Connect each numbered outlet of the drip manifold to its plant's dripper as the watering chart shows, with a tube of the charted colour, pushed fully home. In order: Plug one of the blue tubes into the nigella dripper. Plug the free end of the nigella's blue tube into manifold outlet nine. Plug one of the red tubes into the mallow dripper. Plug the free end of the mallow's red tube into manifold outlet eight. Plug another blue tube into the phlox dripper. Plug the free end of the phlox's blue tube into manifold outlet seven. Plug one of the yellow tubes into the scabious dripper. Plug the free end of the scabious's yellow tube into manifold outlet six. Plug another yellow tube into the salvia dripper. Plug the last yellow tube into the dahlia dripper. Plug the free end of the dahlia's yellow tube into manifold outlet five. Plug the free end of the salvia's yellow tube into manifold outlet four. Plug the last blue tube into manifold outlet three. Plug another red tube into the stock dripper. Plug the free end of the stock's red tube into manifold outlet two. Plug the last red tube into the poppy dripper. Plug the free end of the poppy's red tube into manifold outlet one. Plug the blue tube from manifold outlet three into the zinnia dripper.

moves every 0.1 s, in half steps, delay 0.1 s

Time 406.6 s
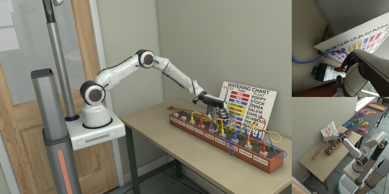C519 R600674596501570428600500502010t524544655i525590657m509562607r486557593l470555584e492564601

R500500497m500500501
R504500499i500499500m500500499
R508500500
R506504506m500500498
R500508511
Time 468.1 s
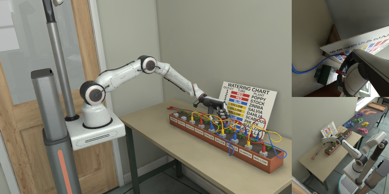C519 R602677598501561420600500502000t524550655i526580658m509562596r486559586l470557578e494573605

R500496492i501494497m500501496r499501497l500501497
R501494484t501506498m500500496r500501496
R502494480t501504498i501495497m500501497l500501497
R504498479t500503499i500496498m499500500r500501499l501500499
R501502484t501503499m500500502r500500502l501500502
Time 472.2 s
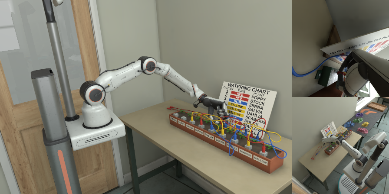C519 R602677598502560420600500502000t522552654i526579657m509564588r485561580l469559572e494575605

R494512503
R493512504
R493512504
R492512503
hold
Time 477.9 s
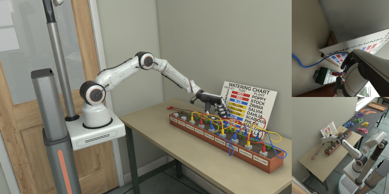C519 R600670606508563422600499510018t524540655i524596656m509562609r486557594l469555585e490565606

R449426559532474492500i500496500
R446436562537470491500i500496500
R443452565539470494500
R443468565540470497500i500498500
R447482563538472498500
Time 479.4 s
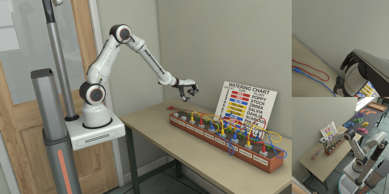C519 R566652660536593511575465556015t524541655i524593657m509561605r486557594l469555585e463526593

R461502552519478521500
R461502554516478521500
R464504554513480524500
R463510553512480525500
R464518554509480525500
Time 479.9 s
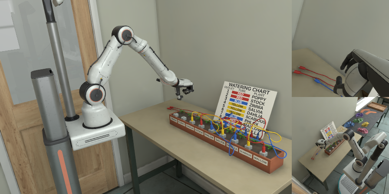C519 R555653676515594529569469565015t524541655i524593657m509561605r486557594l469555585e466528594

R464528557506480528500
R464540560505478532500
R468558559502478535500
R471572556499478535500
R477578550496480533500
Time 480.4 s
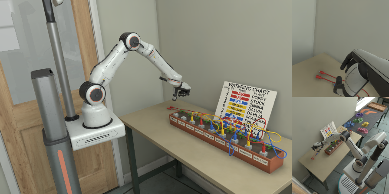C519 R544663692483593533562484577015t524541655i524593657m509561605r486557594l469555585e476540602

R479572541496486527500
R484562531497490517500
R488542521500494508500
R493520510501498504500
hold
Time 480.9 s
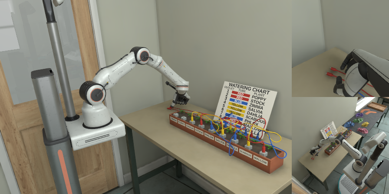C519 R539680702460588525553500585015t524541655i524593657m509561605r486557594l469555585e485561610

R501498499
hold
hold
hold
R462506516
R428516534
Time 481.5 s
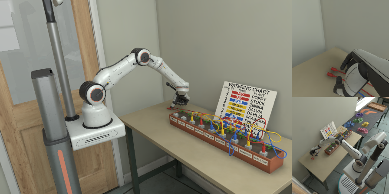C519 R538682703459587526552500585015t524541655i524593657m509561605r486557594l469555585e486562611

R414522542
R421520538500502500500
R452522523
R485526505
R511518491
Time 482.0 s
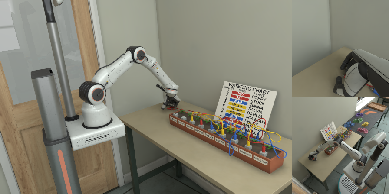C519 R521687713459587526553500585015t524541655i524593657m509561605r486557594l469555585e479560618

R524506484
R529502481
R529500481
R528500485m500501500
R521500490
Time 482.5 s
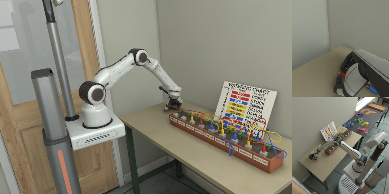C519 R526690710459587526553500585015t524541655i524593656m509561605r486557594l469555585e482564616

R513502493
R504504496r500499500
R500506497
Rm500500501
Rt500505500i501495500
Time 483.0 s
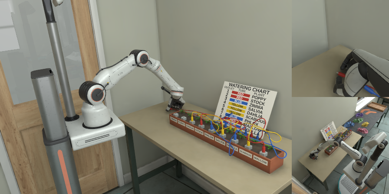C519 R529690709459587526553499585015t525541654i524592656m509562605r486557594l469555585e484565616

Rr500501500
hold
Ri500496500
Ri500496500
Rt499502500i500496500
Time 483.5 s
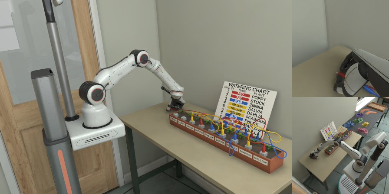C519 R530691709459588526553499585008t526545654i526587656m509562605r486557594l469555585e484565616

Rt499503500i500496500
Rt499504500i500496500
Rt499504500i500496500
Rt499504500i500495500
Ri500495500
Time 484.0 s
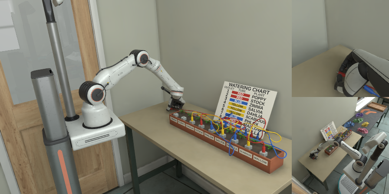C519 R530691709459588526553499585002t525548654i526582656m509562605r486557594l469555585e484565616

Rt499501499i500498499m500500499l501501499
Rt500507497i501493496m500500496r500500496l501501497
Rt501512494i503489493m500499495l501501496
Rt501513494i502488493m500500495r500500496l501501496
Rt501514494i502487493m500500495r500500496l501501496
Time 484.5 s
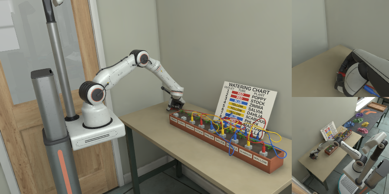C519 R530691709459588526553500585000t525551653i526579656m509562602r486557591l470556582e484565616

Rm500500496r500501496
Rm500500496r500501496l500501497
Rm500500496r500501496l500501497
R497500497m500500496r500501496l500501497
R497494497m500500496r500501496l500501497
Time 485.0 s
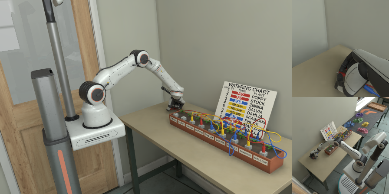C519 R529691709459587526553500585000t525551653i526579655m509562595r486558585l470558577e484565616

R491488494
R479488488t501512495i502488494m500501497r499501497l500501498
R466494481t501508497i502492496m500502498r499502498l500501498
R464500479t501506498i501494497
R471502484t501505498r500502499
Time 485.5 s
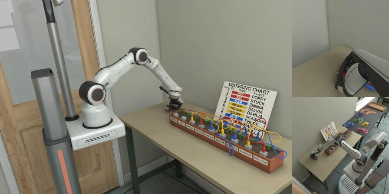C519 R525690707459587526553500585000t524551654i526579656m509563589r486560580l469560573e482561615

R484504490i501494497
R496504496t501503499i501497499
Rt500501500i500499500r500499500
R500500497t500499500i500501500
Rt500499500i500501500
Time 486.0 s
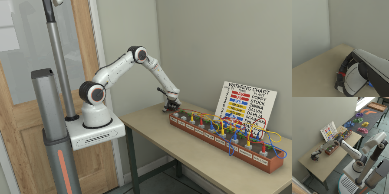C519 R522691705459587526553500585000t525550654i526579656m509564589r486561579l469560572e481559615

Rt500498500i500502500
Rt500497500i500503500
Rt500494500i499508499m500499505r500499502l501498503
Rt499493501i498509500m500498510r500498509l500498504
Rt499494501i498508500m500498510r500499507l501497508
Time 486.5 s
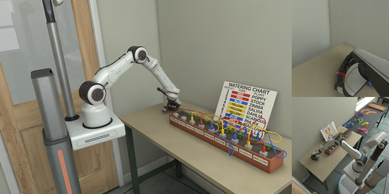C519 R522691705459587526553500585005t525547654i526584656m509563590r486560580l469559572e481560615

Rm500500509r500499504l501499504
R501498496t499497501i499503501m500500506r500500503l500500502
R511496491t499501501i500499501m499501505r500499507l501499506
R517496488t500507499i500497499m499500501r500499505l501499505
R511502491t501513497i501492497m500500496r500500499l501500500
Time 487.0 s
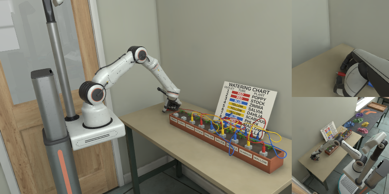C519 R523690704459587526553500585014t524542654i524591656m509561604r486558590l469556580e481560614

R501504496t502516494i502488494r500500496l501501496
Rm500500495r500500496
Rt500506498i501494498m500500496r499500496l501501497
R499498499t499501500i500498501m500500496r499500496l500501497
Rt499499501i500501502m500500496r500501496l500501497
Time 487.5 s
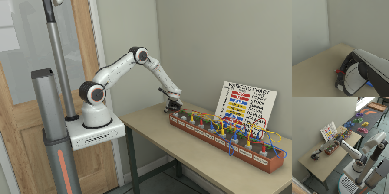C519 R524691703459587526553500585000t526555651i526584653m509561598r486557588l470557579e482561614

Ri500500501m500500496r500501496l500501497
Rt500502499i500497499m500500496r500501496l500501497
Rt500504498i500495498m500501496r500501496l500501497
Rt501506497i501494497r500501497l500501497
Rt500504499i500496499m500502498r499502498
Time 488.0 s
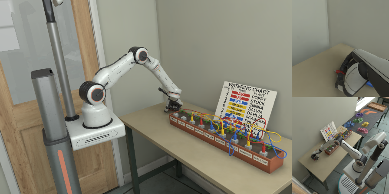C519 R524691703459587526553500585000t525554652i526583654m509562591r486559581l469559574e482560614

Rt501506498i501495498m500502498r499502499
Rt501507497i501493497r499502499
Rt501508496
Rt501511496i502489496r500501500
hold
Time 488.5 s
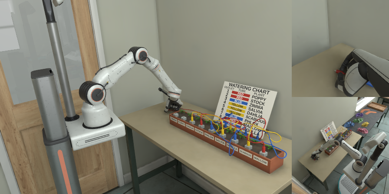C519 R524691703459587526553500585000t525555652i526583654m509564589r485561579l469560572e482560614

hold
Rt501512495i502489495
Rt501513494i502488494
R497494497t501515493i502486493
R497486497i503485493
R499472499t502515493i503486493
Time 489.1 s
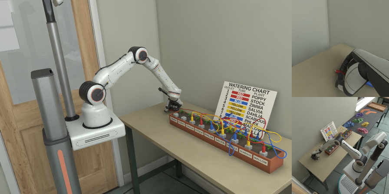C519 R524690703459587526553500585000t525555653i526583655m509564589r486561579l469560572e482560614

R500460500t501511495i502490495r500501499
R503434497501494493500t501507497i501493497m500500499
R510404493504488482500t501508496i501492496
R512388484505482474500t502511495i502490495m500500501
R512386476507476470500t502513494i502488494m500500501
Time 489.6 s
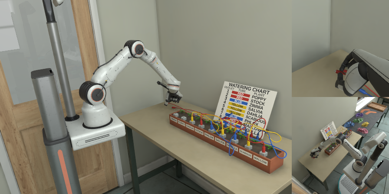C519 R526673702466590526548493587000t525555653i526583655m509564588r486562579l469560572e478550610

R511398457506472465500t502514493i502486493
R512410436505470460500t502516492i503485492r499500500
R510422418506468459500
R510434406505466457500t502517492i503484492
R508448399505464457500
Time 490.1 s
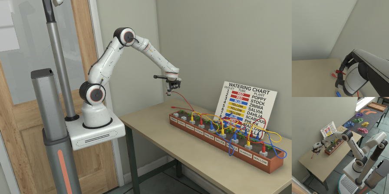C519 R530649687495596526518475595000t525555654i527583655m509564589r485561579l469560572e467530597

R508454394505464455500
R510462392505466455500
R511466391504466456500
R512476387504466456500
R515488384503466453500
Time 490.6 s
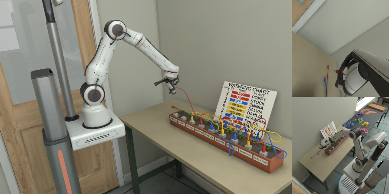C519 R534637659528590534475472593000t525556654i526583656m509564589r485561579l469560572e458519581

R518502384502468455500
R521514386502470458500
R524532392502470458500
R528552402504472459500
R528566425502478466500
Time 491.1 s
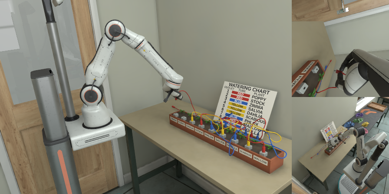C519 R541640630551570550440487579000t525556654i526583656m509564589r485561579l469560572e460518569

R527572449500484475500
R521566470500488483500
R515554481498492487500
R508534489t503515492
R503512494
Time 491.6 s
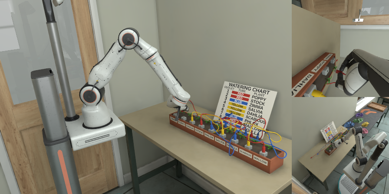C519 R547656619557558558429499570000t525556654i526583656m509564589r485561579l469560572e477530563

R499502499t503516491i503485492
Rt502511494i502489494m500500499
Rt501507496i501493496r500501499
Ri501493497
R499498499
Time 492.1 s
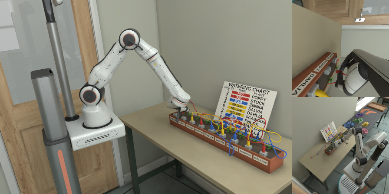C519 R548657619557559558429500570000t525555654i526583656m509564588r485562579l469560572e478531563

Rm500500501
hold
R501504499t501506497i501494497r500499500
R503512497
R504516496
R506516497t501505498i501495498
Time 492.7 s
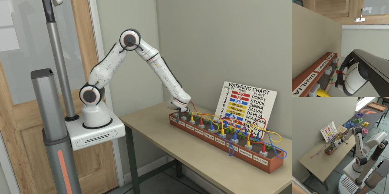C519 R548658619557559557429500570000t525555654i526583656m509564589r486561579l469560572e479532562

R501514499
R499510499
R499506501
hold
R497500500
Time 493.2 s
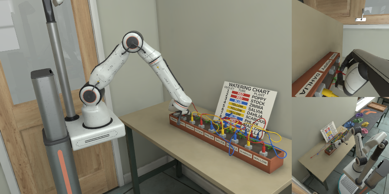C519 R549662618557559558429500571000t525555654i526583656m509564589r486561579l469560572e481534562

R493502496
R493504493
R491504492t501506497i501494497
Rt501508496i501493496
Rt502509495i502491495
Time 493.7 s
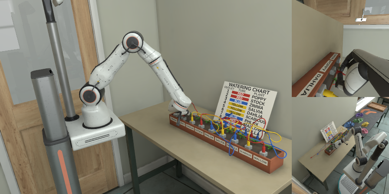C519 R548663618557559557429500571000t525555654i526583656m509564589r486561579l469560572e481534562

Rt502510495i502490495
Rt502512494i502489494
Ri502488494
hold
Rt503514493i503487493
R496500496t504522488i504479488m500499501r500500501l501500501
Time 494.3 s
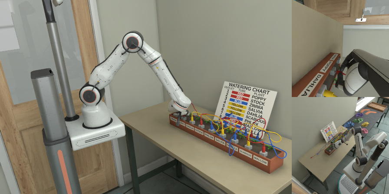C519 R548663618557559557429500571000t525555654i526583656m509564589r486561579l469560572e481534562

R494500494t505525485i505476485
R496502496t505526484i504474483
Ri503473483m500501500r500500499
R497504497
R497508497
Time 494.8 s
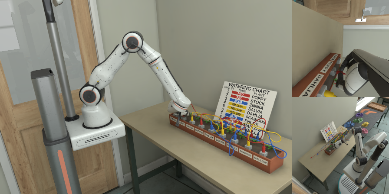C519 R548663617557559557429500571000t524556654i526584657m509564590r486561580l469559573e481534561

R499512499
R499514499
R499512496
R500512494
R499514496t506525484i506474483m500500499
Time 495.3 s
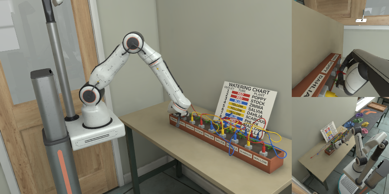C519 R547664617557558558429500570000t523556654i525584657m509564590r486561579l469559572e482535561

R496514496
R494510497
R496510499
hold
hold
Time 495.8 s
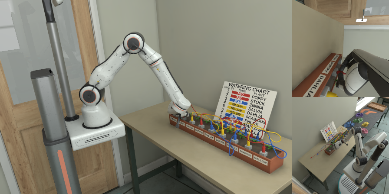C519 R547665617557559558429500571000t523556654i525584657m509564589r486561579l469559572e483536561

R497506497
R497500497
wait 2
R497500497t505522487i505477486
Rt502510495i502490495
R499500499t500499500i500501500
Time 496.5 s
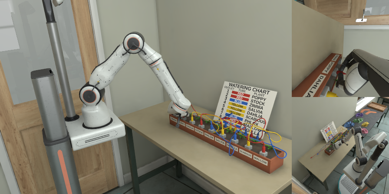C519 R547665617557559557429500571000t523556654i525584657m509564589r486561579l469559572e482535561

hold
Rt500498500i500502500
R499498499t500497500i500502500
Rt500497500i500502500
hold
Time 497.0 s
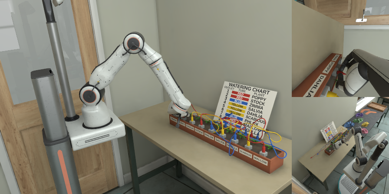C519 R547665617557559557429500571001t523553654i525586657m509564589r486561579l469559572e483535561

Rt501496500i500500499m500498507r500500504l501497504
Rt501495500m500497510r500498505l500498504
Ri500499500m500498511r500497510l501498508
R490494490t501492500i499505500m500500509l501499506
R480490481t501493501i499506500r500500505l500500504
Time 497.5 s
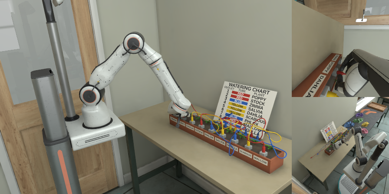C519 R547665617557559557429500571005t524548654i525587657m509561600r486558588l469556579e483535561

R474486475r500500503l500500502
R473488474m500500502r500500503l500500502
R474488475t500499500
R474486475r500499502l501499502
R479456499500506508500
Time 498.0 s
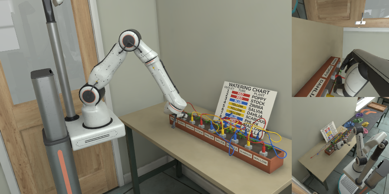C519 R541662610557559557429500571015t524541655i524593657m509562605r486558593l469556583e478531558

R486416531500516520500
R490400562501524531500
R489410581502530538500
R492434598504534545500
R492462609505536549500
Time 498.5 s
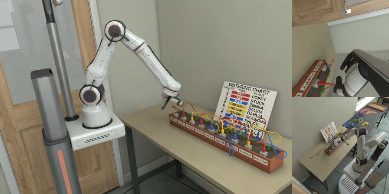C519 R537642623551572546448483584015t524541655i524593657m509562605r486557594l470555585e461519564

R493484616505538549500
R493496616506540548500
R493502613506540548500
R493506610506538548500
R495508609505540547500
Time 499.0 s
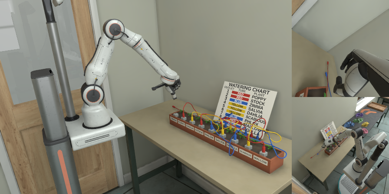C519 R535641654526591534495466594015t524541655i524593657m509562605r486557594l470555585e457518576

R496510608505540547500
R499522605506540545500
R506536603506542545500
R513554590506542545500
R521572579505542547500
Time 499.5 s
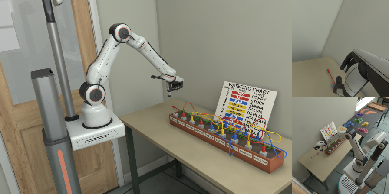C519 R534648683495594533545473585015t524541655i524593657m509562605r486557594l470555585e463524590

R528588569504540542500
R531594560505538538500
R531594552505534532500
R529586545505530524500
R523568536505522515500
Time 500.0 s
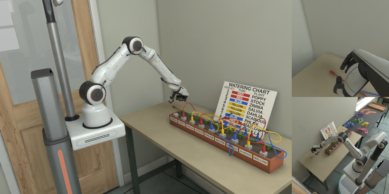C519 R540672700471587541577495564015t524541655i524593657m509562605r486557594l470555585e477544606

R517554528503516508500
R512532517501510504500
R506514506
hold
hold
